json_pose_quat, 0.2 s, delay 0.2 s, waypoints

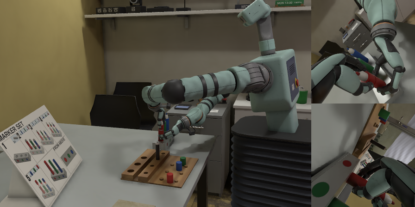R 512 168 66, 90 28 -34, -30 95 0, 20, tips 13 22 104, 20 54 106, 6 54 105. L 515 168 117, 0 0 -100, -24 97 0, 19, tips 13 -23 104, 20 -56 105, 5 -54 105. Base. Camera -231 1541 610, 48 -85 -24, -88 -48 -3
{"right": {"position": [0.512, 0.168, 0.066], "rotation": [0.566, -0.125, 0.810, 0.087], "gripper": 0.020, "thumb": [0.013, 0.022, 0.104], "index": [0.020, 0.054, 0.106], "middle": [0.006, 0.054, 0.105]}, "left": {"position": [0.515, 0.168, 0.117], "rotation": [0.002, -0.120, 0.993, 0.002], "gripper": 0.019, "thumb": [0.013, -0.023, 0.104], "index": [0.020, -0.056, 0.105], "middle": [0.005, -0.054, 0.105]}, "base": [0.000, 0.000, 0.000]}

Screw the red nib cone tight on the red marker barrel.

{"right": {"position": [0.513, 0.168, 0.067], "rotation": [0.566, -0.124, 0.810, 0.088], "gripper": 0.006, "thumb": [0.015, 0.036, 0.100], "index": [0.018, 0.045, 0.103], "middle": [0.006, 0.048, 0.103]}, "left": {"position": [0.516, 0.168, 0.117], "rotation": [0.001, 0.273, 0.962, 0.002], "gripper": 0.004, "thumb": [0.014, -0.037, 0.100], "index": [0.019, -0.049, 0.103], "middle": [0.005, -0.046, 0.102]}}
